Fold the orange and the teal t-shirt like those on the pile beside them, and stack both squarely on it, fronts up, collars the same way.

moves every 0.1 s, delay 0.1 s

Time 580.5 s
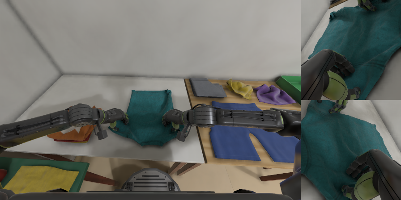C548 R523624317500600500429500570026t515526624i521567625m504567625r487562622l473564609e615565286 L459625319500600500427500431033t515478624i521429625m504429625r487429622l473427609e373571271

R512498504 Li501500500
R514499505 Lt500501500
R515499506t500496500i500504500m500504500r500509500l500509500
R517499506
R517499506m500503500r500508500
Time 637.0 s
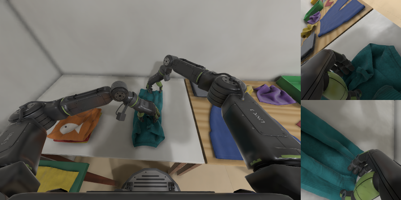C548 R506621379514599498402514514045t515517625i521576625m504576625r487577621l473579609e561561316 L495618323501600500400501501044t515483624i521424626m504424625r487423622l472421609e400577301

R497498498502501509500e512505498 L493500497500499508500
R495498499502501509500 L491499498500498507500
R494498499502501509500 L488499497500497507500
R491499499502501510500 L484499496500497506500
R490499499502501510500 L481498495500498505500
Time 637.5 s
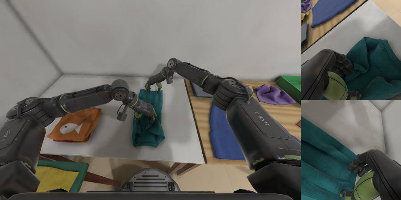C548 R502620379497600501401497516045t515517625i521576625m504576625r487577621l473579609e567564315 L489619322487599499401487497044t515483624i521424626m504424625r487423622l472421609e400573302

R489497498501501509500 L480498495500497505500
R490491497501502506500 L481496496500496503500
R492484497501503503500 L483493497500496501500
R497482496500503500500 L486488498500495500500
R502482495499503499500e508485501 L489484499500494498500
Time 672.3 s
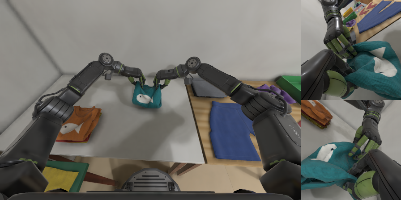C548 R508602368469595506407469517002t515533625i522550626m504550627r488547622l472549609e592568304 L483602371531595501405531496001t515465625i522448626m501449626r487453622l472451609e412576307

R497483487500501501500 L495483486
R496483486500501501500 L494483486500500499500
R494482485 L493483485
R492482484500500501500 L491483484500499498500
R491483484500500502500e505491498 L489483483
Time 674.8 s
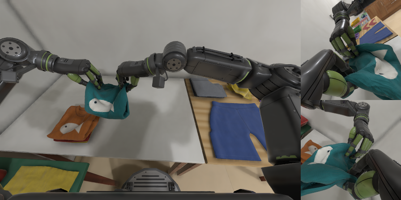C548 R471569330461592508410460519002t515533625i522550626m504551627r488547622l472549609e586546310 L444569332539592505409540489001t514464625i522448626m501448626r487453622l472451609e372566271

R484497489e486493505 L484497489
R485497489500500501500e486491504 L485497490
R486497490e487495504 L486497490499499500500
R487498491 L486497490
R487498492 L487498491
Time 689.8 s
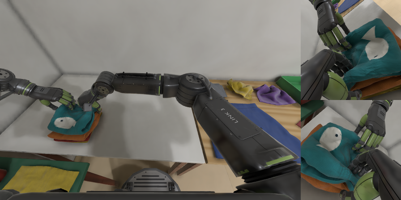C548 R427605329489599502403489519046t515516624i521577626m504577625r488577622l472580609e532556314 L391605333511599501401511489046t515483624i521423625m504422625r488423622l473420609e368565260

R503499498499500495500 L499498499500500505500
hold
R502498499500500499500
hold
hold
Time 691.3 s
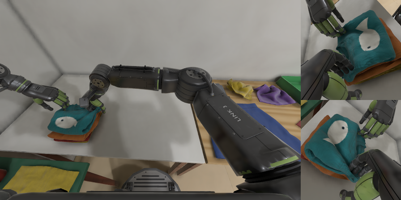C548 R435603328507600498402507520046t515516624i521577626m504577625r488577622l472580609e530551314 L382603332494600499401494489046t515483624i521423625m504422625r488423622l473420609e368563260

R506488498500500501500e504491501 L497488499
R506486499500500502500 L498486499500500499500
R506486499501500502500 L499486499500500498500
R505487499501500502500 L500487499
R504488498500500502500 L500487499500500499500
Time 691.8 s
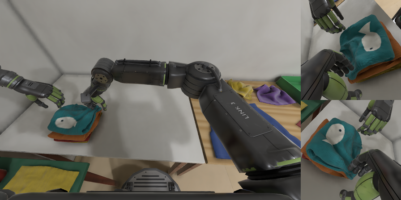C548 R437597328505600499402505520046t515516624i521577626m504577625r488577622l472580609e535547315 L380598332496600499401496489046t515483624i521423625m504422625r488423622l473420609e369562262

R505488498500500502500 L500487499500500498500
R505488498 L501487499
R504489499500500501500 L501488499500500499500
R503489499500500501500 L500489499501500499500
R503490498501500502500 L500490499
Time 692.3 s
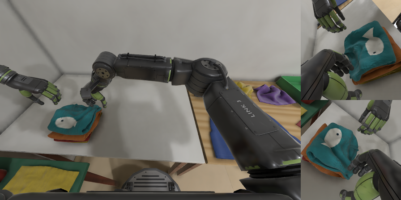C548 R439591328502600499402502520046t515516624i521577626m504577625r488577622l472580609e538545316 L380592332498600499401498489046t515483624i521423625m504422625r488423622l473420609e369562263

R503491498 L500490499500500499500
R502492499500500501500 L501491499
R501495499 L501494499500500499500
hold
hold
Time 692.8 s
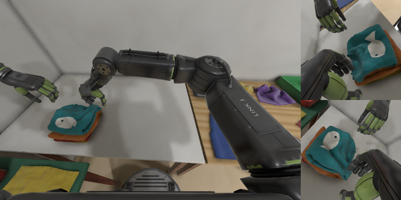C548 R440588327500600500402500520046t515516624i521577626m504577625r488577622l472580609e540544316 L380588332500600500401500489046t515483624i521423625m504422625r488423622l473420609e369561264

Ri500501500
Rt516506500i501510500m500504501r500501500
Rt542528493i503532495m500520503r499512501l499503500
Rt553550477i505552482m500545498r498528499l496513497
Rt537566461i505550477m500560485r496556484l491528489
Rt505564455i503533479m501549480r496551480l490536480
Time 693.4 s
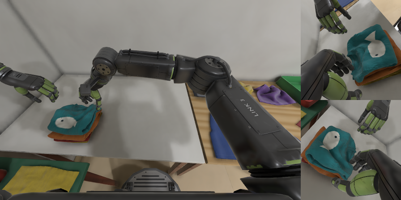C548 R440588327500600500402500520049t554538620i523607622m504598629r487589623l471584609e540544316 L380588332500600500401500489046t515483624i521423625m504422625r488423622l473420609e369561264

Rt487543468i501513490r497532483l493526484
R502498499t488519485i501507493m500511491r499510492l497513490
Rt491506498i501505495m500509492r499507493l498506494
R501499498t495502501m500507493r499506493 L502499498
R497501494501500502500 L502500497
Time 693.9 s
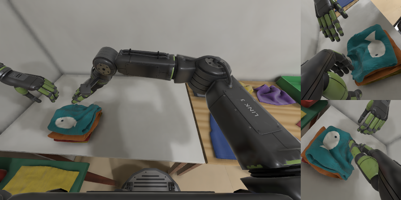C548 R440588327500600500402500520029t560602575i527642599m504649607r483640603l461620589e540544316 L380588332500600500401500489046t515483624i521423625m504422625r488423622l473420609e369561264

R494502490501499503500t497501500m500502497l500502497 L502502497500500501500
R492503488501499504500t499501499m500503497r500501499 L502503496
R492504487501500504500m500503497 L502504496500500501500
R491505486501500505500 L502504497500500502500
R490506487501499505500m500502498l499502498e496503499 L502504496
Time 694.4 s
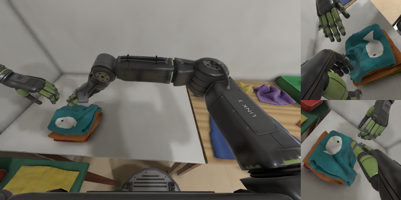C548 R436590323495600501402495519030t556604575i527644597m504654602r482645597l461621587e539545316 L380590331499600500401499489046t515483624i521423625m504422625r488423622l473420609e369561262

R490508487501499506500 L502504496500500501500e498496494
R490509486501499506500t501500500 L503504496500500501500
R490509487501499506500l500502498 L503504496500500502500
R490512488501499506500m500499501 L502507496
R489512488501499506500t498501500 L501506497500500501500
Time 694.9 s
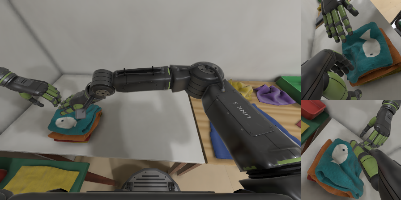C548 R429595316484599503403484517031t557603575i527644597m504655600r482645597l460623585e538549316 L381593329496600499401496489046t515483624i521423625m504422625r488423622l473420609e368560260

R489512489501499506500t499500500 L502506498500500501500
R489513490501499507500m500499501e495525498 L502506498
R490514491501500507500e494534496 L502506497
R490514492501500506500e494530495 L502506497500500501500
R491513493501500505500 L501505498
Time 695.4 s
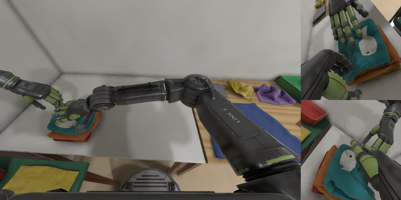C548 R422602311472596504405472515030t555604575i527644597m504653602r482645597l460624585e535560315 L382597328495600499401495489046t515483624i521423625m504422625r488423622l473420609e367560258

R495510495 L501504498
hold
hold
hold
R498507497501500502500 L501501499
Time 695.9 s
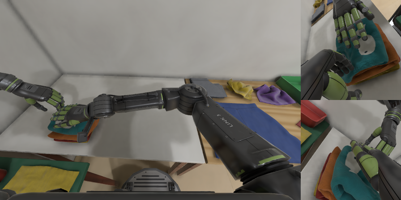C548 R419606309468595505407468515030t556604575i527644597m504653602r482645597l460624585e534566314 L382599328494600499401494489046t515483624i521423625m504422625r488423622l473420609e367560257

R494516496501500503500e495523493 L501504498500500501500
R495518497500500503500e495529491 L501506498
R497515498e497522492 L502506498
R500513499 L502505499
R500512499 L501504499
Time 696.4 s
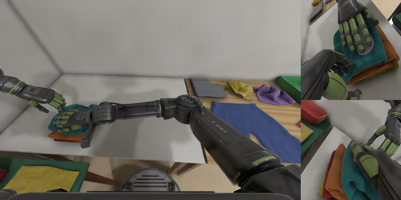C548 R417614308464593505408464515030t556604575i527644597m504653602r482645597l460624585e533577311 L382603327493600499401493489046t515483624i521423625m504422625r488423622l473420609e367560256

R501512499501500500500 L501504499500500501500
R501510499 L501503499
R501505499
L501500499
L501499499
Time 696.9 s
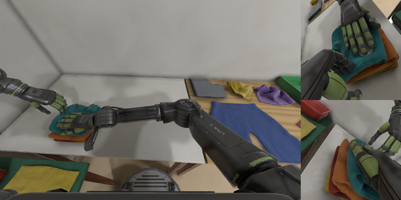C548 R416619308464593506408464515030t556604575i527644597m504653602r482645597l460624585e533581309 L382605328492600499401492489046t515483624i521423625m504422625r488423622l473420609e367560256

hold
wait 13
R501501500500500501500
R500503500
R500504499500500501500
R501505498500500502500e500512495
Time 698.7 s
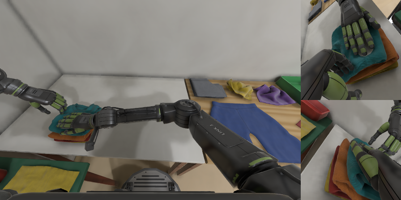C548 R416620308464593506408463515030t556604575i527644597m504653602r482645597l460624585e533581309 L382605328492600499401492489046t515483624i521423625m504422625r488423622l473420609e367560256

R501505499500500502500e501516493
R500505500501500502500e500514493
R500505500
R501503499500500501500
R501501499500500501500
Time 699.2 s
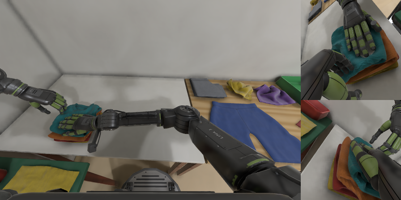C548 R416623308461592506409460514030t556604575i527644597m504654602r482645597l460624585e533587306 L382605328492600499401492489046t515483624i521423625m504422625r488423622l473420609e367560256

hold
hold
Rt500501500
hold
R501495499 L501497499
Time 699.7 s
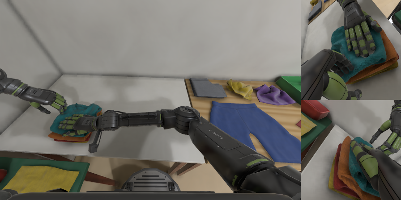C548 R416624308460591506410459514030t556604575i527644597m504654602r482645597l460624585e534588306 L382605328492600499401492489046t515483624i521423625m504422625r488423622l473420609e367560256

R501489499t500500499r501499501 L501495499
R501485499 L501493499
R501483499500500499500t500500499 L501493499
R501482499t500500501 L501492499
R500481498r499501500 L501492499500500499500
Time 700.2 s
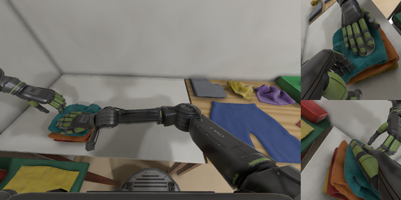C548 R416617308461592506409460514030t556604574i527644597m504653602r483644598l460624585e534585307 L382602327492600499401492489046t515483624i521423625m504422625r488423622l473420609e367560256

R502481499500500499500 L501491499
R504480499500500498500 L501491499
R508479500499500497500r500500499 L501491499
R512479501499500496500t501500500r500501498 L501491499
R516479502500500496500 L501490499
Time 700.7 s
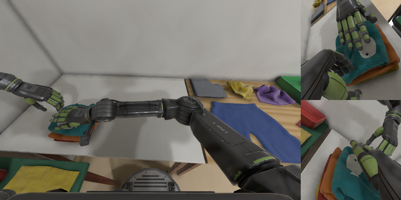C548 R418607309464593505408464515030t556604575i527644597m504653602r482644599l460624585e534578310 L382598328493600499401493489046t515483624i521423625m504422625r488423622l473420609e367560257

R519479502500500496500r500501498e511475510 L501490499500500499500
R521481502499500496500t497501500r500502497e513468511 L501490499
R520483502499500496500e513470509 L501491499501500499500
R519484503499501495500t499500500r500503497 L500491499501499499500
R519485503499501494500e508478504 L499491500500499499500
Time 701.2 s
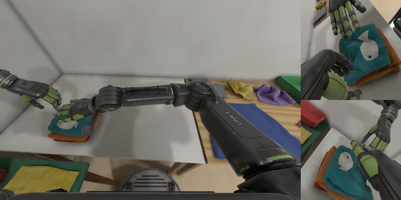C548 R429597310472596505405472515030t554604575i527644597m504653602r483643601l460624585e541564316 L382594328495600500401495489046t515483624i521423625m504422625r488423622l473420609e367559257

R518485503499501495500r500503497e510470504 L499490501500499498500
R518486505499501495500r500502497e509472503 L499491502500498498500
R518487504499501494500 L499493502
R517488505499501495500 L499493502501499499500
R516490505499501496500r500501498 L499493502501499499500
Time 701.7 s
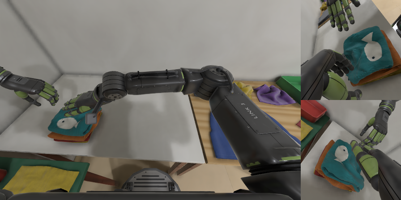C548 R439590313482598504403482518030t555604575i527644597m504653602r483644599l460624585e547552317 L380590329498600499401498486046t515483624i521423625m504422625r488423622l473420609e367559259

R516492505499501496500r500501498 L499493502500499499500
R514493505499501496500r500502497 L499494502500499499500
R513493505499500496500r500502497 L499494502500499499500
R509495503
R504498500500500499500
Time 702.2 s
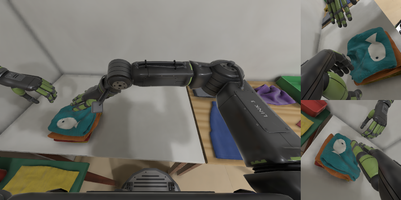C548 R446587316489599502402489519030t555604575i527644597m504653602r483642601l460624585e551548317 L380587330500600500401500484046t515483624i521423625m504422625r488423622l473420609e368560261

L501498499
hold
R501499499 Lt500503500i500498500m500498500r500497500l500497500
R509497500500502500500 L501496499501498499500t500515500i500486500m500486500r500485500l500486499
R519495502500505500500 L501491500501496498500t500523500i500475500m500474500r500479500l499478494
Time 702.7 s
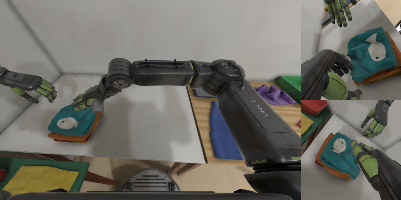C548 R447587316490600502402490520030t555604575i527644597m504653602r483642601l460624585e552547317 L380587331500600500401500484048t515485624i521422625m504421625r488421622l473418609e368560262

R526494503500506500500 L500487500501495498500t500522500i500477500m500476500r500478500l499480493
R530494503500507500500e525493498 L501486500501494498500t500517498i500487499m500484499r500486499
R533494503500508500500e528491496 L500485500501493498500i500494499r500491499l500494497
R534494503500508500500e530494495 L499485501501493498500r500495499e499496499
R536494504500509500500 L499484501500493497500m500499500r500497500
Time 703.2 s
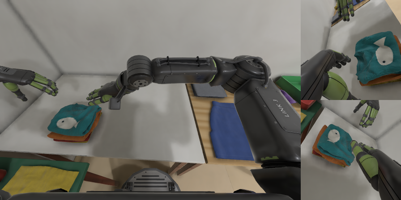C548 R462584318490599503406490533030t555604575i527644597m504653602r483642601l460624585e565544316 L379580331504600502404505473096t515512623i521395624m504394625r488395622l472396602e367558260

R539493505500509500500 L500483501501492497500
R541495506500509499500 L501485501501492497500
R542494506500510499500 L501484501501491497500
R543495506500510500500 L500484501502491497500
R544495506500510500500 L500484501502491497500
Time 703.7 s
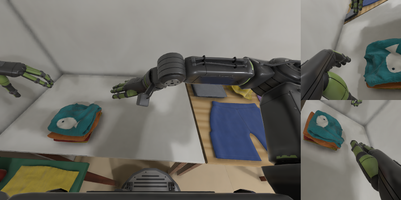C548 R484581322491599505414490549030t555604575i527644597m504653602r483642601l460624585e584543311 L379572333510599504410511458096t515512623i521396625m504394625r488393622l472396602e367556259

R544496507500510499500e534497480 L501485502502491498500
R544496507500510499500e534496477 L501485502502491498500
R543496507500510500500 L501486501502491497500
R543496507499509500500 L501486501502491497500
R542496507500509500500 L500486502502491498500
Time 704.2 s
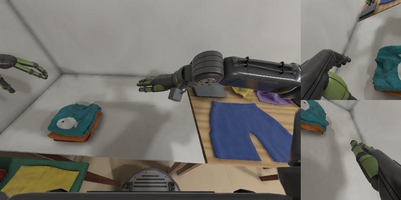C548 R508579326492599507425489565030t555604575i527644597m504653602r483642601l460624585e604543298 L379564334514599510419517443096t515512623i521396625m504394625r488393622l472396602e366554255

R541497507500509499500 L500487502502492498500
R539498507500509499500 L501488502502492498500
R537498506500508500500 L501489502502492498500
R534498506500507500500 L501491502501493498500
R532498506500507500500e514498477 L501491501501494498500
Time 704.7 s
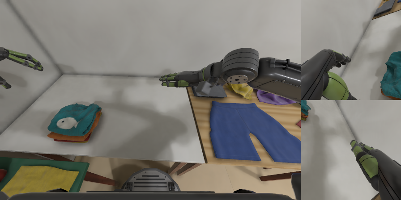C548 R529578330493599508436490576030t555604575i527644597m504653602r483642601l460624585e618546283 L378558336516598515430522432096t515512623i521396625m504394625r488393622l472396602e365553252

R529498506500507500500e511498480 L500492502502494499500
R526498505500506500500 L501493501501494499500
R518500503500504499500
R508500501 L501497500501499500500
hold
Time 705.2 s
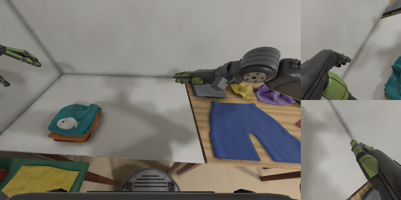C548 R541578333494599508444490582030t555604575i527644597m504653602r483642601l460624585e624546273 L378556337516597518437524427096t515512623i521396625m504394625r488393622l472396602e364552250

hold
hold
R501499499
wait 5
Rt504498501i499498502l499501498
Rt519481511i498490510m500493506r500501498
Rt522453530i496479519m500479516r501495505l501498503
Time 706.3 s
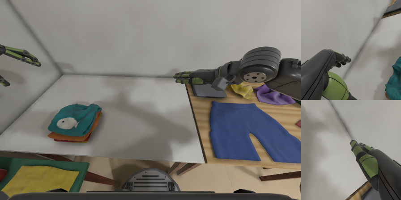C548 R541578333495600509444490582030t557603575i527642599m504653602r483642601l460623585e624546273 L378556338516597519437525427096t515512623i521396625m504394625r488393622l472396602e364551249

Rt501424544i495471522m499467519r503480515l505493508
Rt457409541i496472518m499469515r504474516l510486514
Rt444426524i498481510m500476509r503474512l510484514
Rm500484504
Rt480479497l503495504
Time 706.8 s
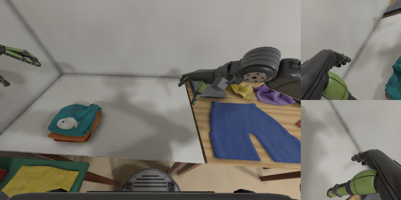C548 R541578333495600509444490582095t531500626i521607624m504614624r487611621l470608600e624546273 L378556338516597519437525427096t515512623i521396625m504394625r488393622l472396602e364551249

Rt489492497r500498500
Rt493496499l501499501
hold
hold
hold
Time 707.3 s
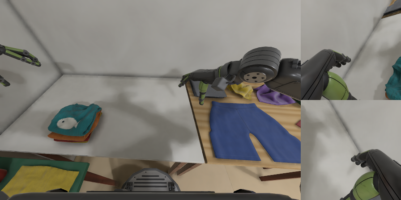C548 R541578333495600509444490582096t515488623i521606624m504607625r487607621l472604602e624546273 L378556338516597519437525427096t515512623i521396625m504394625r488393622l472396602e364551249

hold
hold
hold
hold
hold
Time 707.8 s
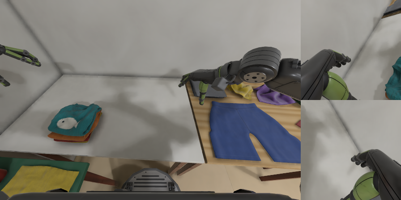C548 R541578333495600509444490582096t515488623i521606624m504607625r487607621l472604602e624546273 L378556338516597519437525427096t515512623i521396625m504394625r488393622l472396602e364551249

hold
hold
hold
hold
hold
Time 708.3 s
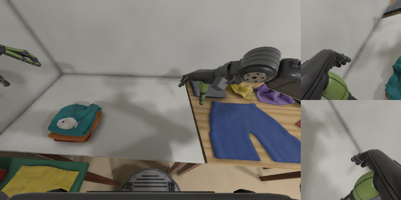C548 R541578333495600509444490582096t515488623i521606624m504607625r487607621l472604602e624546273 L378556338516597519437525427096t515512623i521396625m504394625r488393622l472396602e364551249

done
